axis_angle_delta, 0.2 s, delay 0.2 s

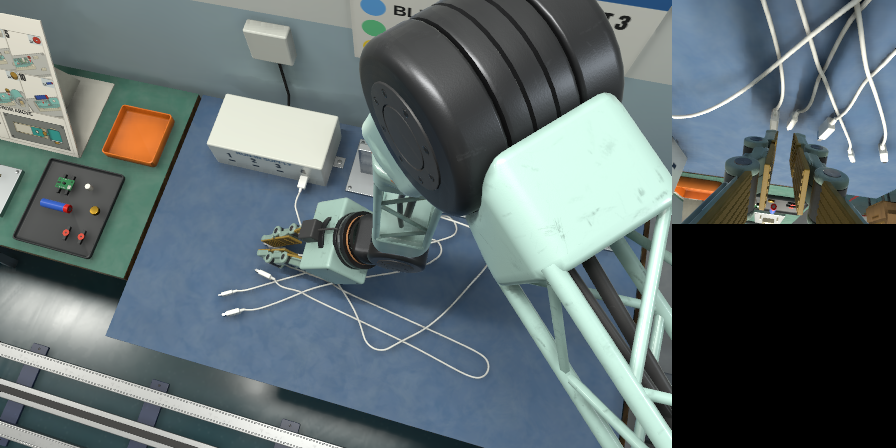R 750 -525 49, 72 -4 -70, 5 100 -1, 16. Base. Camera 480 -255 1060, 15 -31 -94, -97 -21 -9

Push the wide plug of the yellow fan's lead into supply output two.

position: 0.0 0.1 -0.8; rotation: 0.63 -0.32 0.71 0.7
base: 0.0 0.0 0.0
